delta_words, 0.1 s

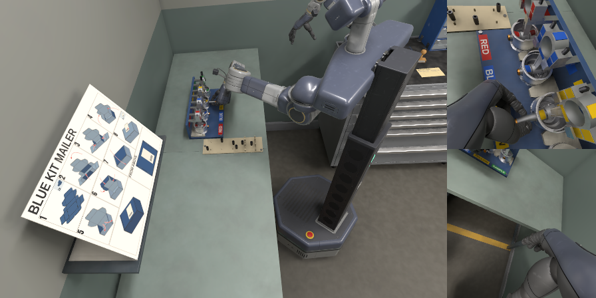R 354 832 1422, 25 97 -7, -93 26 27, 96, tips 15 -12 123, 21 106 124, 4 106 125, -13 107 122, -28 104 102. L -153 1032 1205, -60 68 41, 4 -49 87, 2, tips 16 -34 125, 16 -59 126, 7 -45 64, -10 -42 57, -22 -42 52. Base. Camera 1074, -7 77 64, 100 9 0

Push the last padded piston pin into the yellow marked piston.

R right 0 tipaway 0 L left 7 tipaway 0 close 2t501492498i501508498m500500501r500500500l500500500 B500500500
